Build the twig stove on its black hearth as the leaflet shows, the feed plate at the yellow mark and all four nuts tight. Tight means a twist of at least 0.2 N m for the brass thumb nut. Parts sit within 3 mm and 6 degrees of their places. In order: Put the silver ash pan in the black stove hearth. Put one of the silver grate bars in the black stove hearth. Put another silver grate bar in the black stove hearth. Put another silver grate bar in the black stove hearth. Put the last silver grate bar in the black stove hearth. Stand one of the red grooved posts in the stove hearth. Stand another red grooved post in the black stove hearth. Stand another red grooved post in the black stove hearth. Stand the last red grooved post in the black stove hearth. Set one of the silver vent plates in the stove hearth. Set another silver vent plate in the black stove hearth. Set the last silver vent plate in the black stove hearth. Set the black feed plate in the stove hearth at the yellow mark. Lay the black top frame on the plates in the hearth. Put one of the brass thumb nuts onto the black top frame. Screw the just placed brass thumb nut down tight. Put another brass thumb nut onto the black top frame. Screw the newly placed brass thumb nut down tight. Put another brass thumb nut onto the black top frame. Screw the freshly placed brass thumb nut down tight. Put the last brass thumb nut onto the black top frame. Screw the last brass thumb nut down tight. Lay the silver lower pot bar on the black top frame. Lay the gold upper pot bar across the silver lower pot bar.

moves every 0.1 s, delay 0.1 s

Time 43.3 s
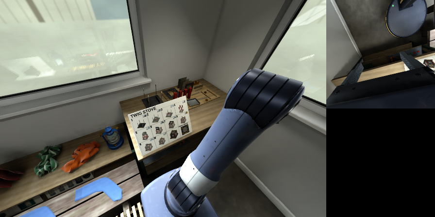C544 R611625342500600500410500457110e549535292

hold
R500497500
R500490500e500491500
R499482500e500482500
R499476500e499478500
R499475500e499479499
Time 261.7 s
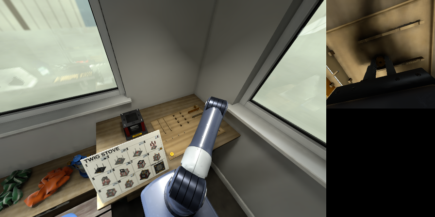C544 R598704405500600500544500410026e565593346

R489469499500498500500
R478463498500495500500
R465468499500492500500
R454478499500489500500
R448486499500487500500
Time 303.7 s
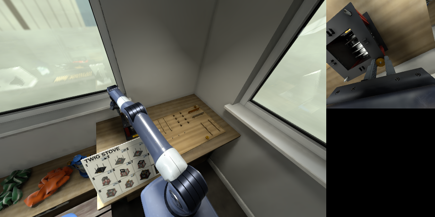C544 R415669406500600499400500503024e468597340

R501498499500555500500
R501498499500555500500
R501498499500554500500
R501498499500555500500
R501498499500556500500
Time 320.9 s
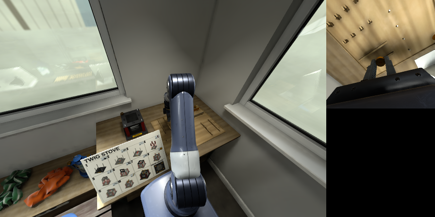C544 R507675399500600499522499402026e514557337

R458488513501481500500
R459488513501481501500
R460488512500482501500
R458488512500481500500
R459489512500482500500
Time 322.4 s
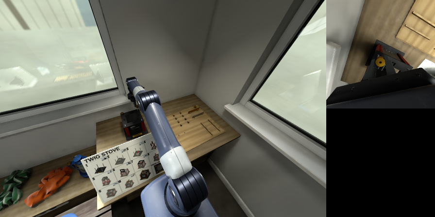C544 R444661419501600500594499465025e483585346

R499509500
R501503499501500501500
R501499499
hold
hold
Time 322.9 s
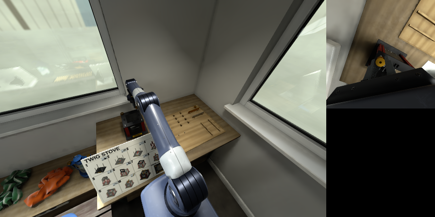C544 R444663419500600500594500465025e483585346

hold
hold
hold
hold
hold
R503499499
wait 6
R501502500
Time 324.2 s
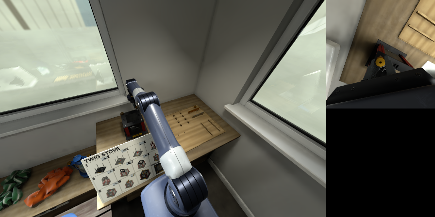C544 R444663419500600500594500465025e483585346

R501505501
R501506500
R501505499
hold
hold
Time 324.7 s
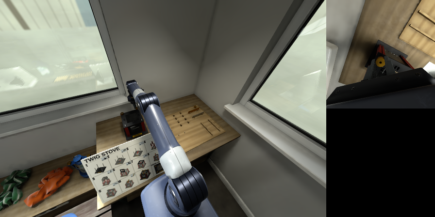C544 R444666419500600500594500465024e483586346

hold
R501501500
R501504500
R501505499
R501503499500502500500
R501501499500514500500
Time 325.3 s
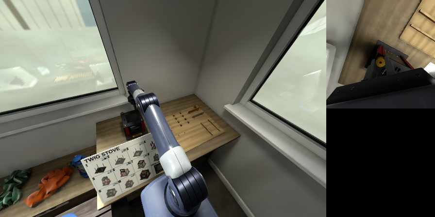C544 R444668419500600500594500465025e483587347

R501500500500529500500
R501500500500541500500
R501500500500548500500
R501500500500551500500
R501500499500551500500
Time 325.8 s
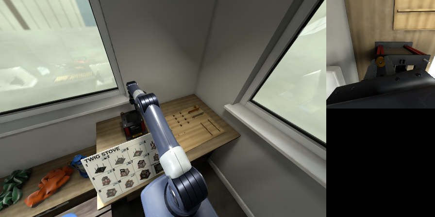C544 R444668420500600500552500414024e483588347

R501500499500552500500
R501500499500552500500
R501500500500552500500
R501500500500551500500
R501500500501552500500
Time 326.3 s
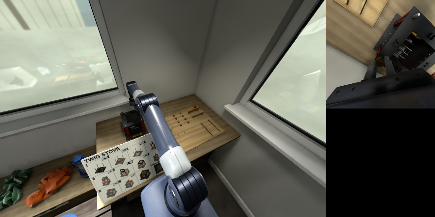C544 R444668420501600500458500409024e483588347

R501500500501552500500
R501500499501550500500
R501500499501552500500
R501500499500552500500
R501500499500551501500
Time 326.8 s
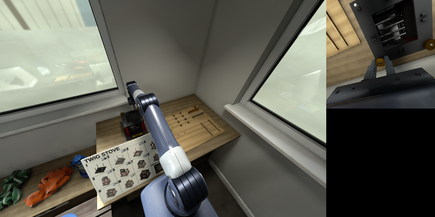C544 R444668420501600500403501474024e483588347

R501500499500552501500
R501500500500551500500
R501500499500551500500
R501500499501552500500
R501500499500551500500
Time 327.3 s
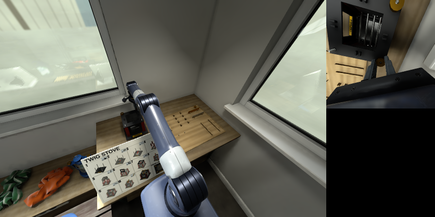C544 R444668420500600500424500565024e483588347

R501500499500551500500
R501500500501552500500
R501500500501552500500
R501500500501551500500
R501500500501549500500
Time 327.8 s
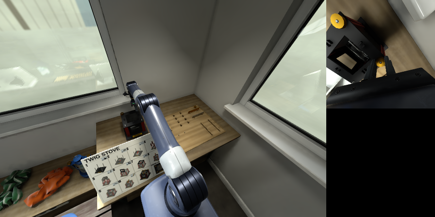C544 R444668420501600500520500598024e483588347

R501500500501545500500
R501499500501535500500
R501499500501520500500
R501499500501507500500
hold
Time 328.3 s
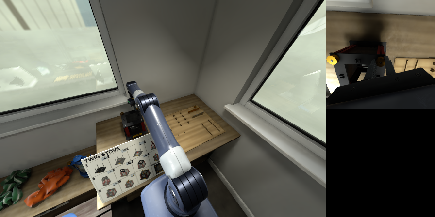C544 R444668420500600500573500568024e483588347

hold
R501500500500485500510
R501500500500469500509
R501500500500457500500
R501500500500449500500
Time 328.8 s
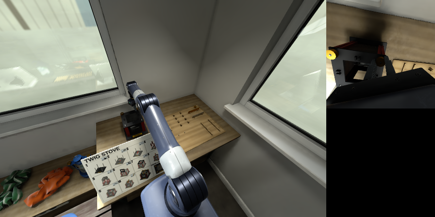C544 R444668420500600500551500586024e483588347

R501500499500445500500
R501500499500445500500
R501499499500445500500
R501499499500446500500
R500499499500445500500
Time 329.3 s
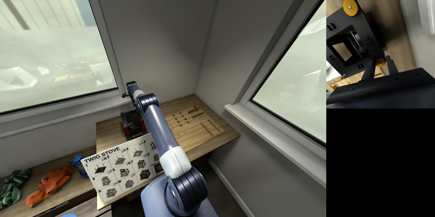C544 R444668420501600500453500588033e483588347

R500499499500444500500
R501499500500446500500
R501499500500445500500
R501499499500446500500
R501499499500445500500
